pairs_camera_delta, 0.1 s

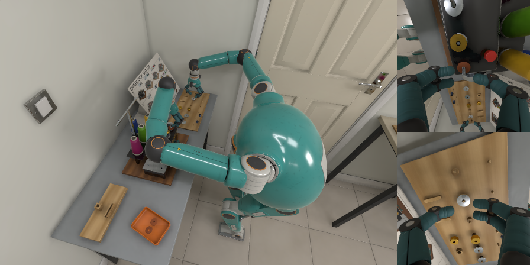R -36 -256 1386, -4 65 76, 90 36 -26, 30, tips 0 -24 129, 12 23 130, -12 23 130. L -143 -45 1015, -4 65 75, -91 -34 25, 30, tips 0 24 130, 12 -23 130, -12 -23 131. Base. Camera 918, 4 -66 -75

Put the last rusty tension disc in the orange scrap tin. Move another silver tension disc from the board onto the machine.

R: position x=-1 y=+13 z=+15 rotation rx=+0.0 ry=+0.0 rz=+0.0 grip=-1 thumb thumb_x=+0 thumb_y=+0 thumb_z=+0 index index_x=+0 index_y=-1 index_z=+0 middle middle_x=+0 middle_y=+0 middle_z=+0 | L: position x=-1 y=+17 z=+19 grip=+1 thumb thumb_x=+0 thumb_y=+0 thumb_z=+0 index index_x=+0 index_y=+0 index_z=+1 middle middle_x=+0 middle_y=+0 middle_z=+0
